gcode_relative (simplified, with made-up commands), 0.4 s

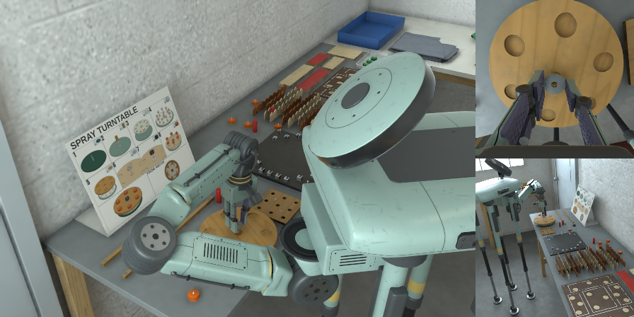R 348 -278 86, 3 -3 -100, -87 -50 -2, 29. Base. Camera 468 742 992, -10 -82 -56, -99 12 -1

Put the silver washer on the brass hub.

G91 G1 X0.2 Y-0.1 Z-14.3 A0.0 B0.0 C0.0 S0.0
